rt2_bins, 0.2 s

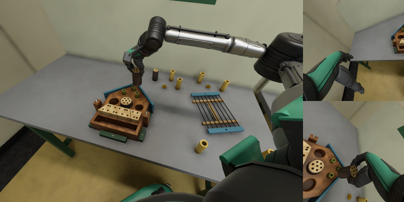R 543 -206 190, 11 -18 -98, 93 38 4, 36, tips 15 22 124, 24 73 125, 6 73 126, -10 42 56, -22 42 51. L 410 330 396, 0 0 -100, -99 16 0, 96, tips 15 12 123, 21 -106 124, 4 -106 125, -13 -107 122, -28 -104 102. Base. Head -28 43. Camera 115 -39 503, 58 -34 -74, -46 -88 5

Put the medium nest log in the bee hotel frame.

0 126 174 126 128 128 120 198 128 128 128 128 128 128 128 128 128 128 128 128 128 128 128 128 128 128 128 128 128 0 128 128 128 128 128 128 128 128 128 128 128 128 128 128 128 128 128 128 128 128
